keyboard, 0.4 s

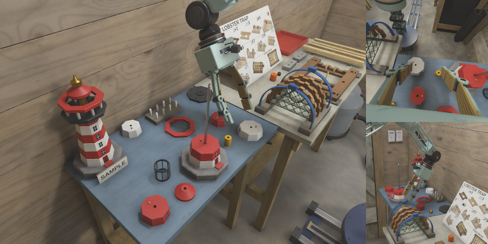R 190 552 722, 38 84 -40, -70 -2 -71, 103. Camera 664, 0 64 77, 100 0 0

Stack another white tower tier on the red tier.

> d51 f26 w6
